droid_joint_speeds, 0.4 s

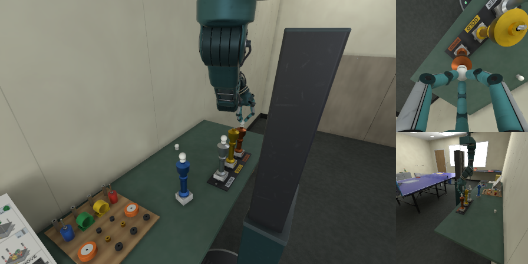R joints 73 42 65 -41 -105 -99, 167 -510 258, 0 0 -100, 97 25 1, 17, tips 0 -17 151, 15 9 152, -14 8 151. Torso joints 839. Base. Camera -135 461 697, 47 -75 -47, -85 -53 1

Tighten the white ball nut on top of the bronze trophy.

[0.12, -0.40, 0.76, 0.74, 0.82, -1.84, 0.83, 0.000, 0.000, 0.000, 0.005, 0.001, 0.001, -0.002, -0.001, 0.000, 0.000, 0.000, 0.000, 0.000]
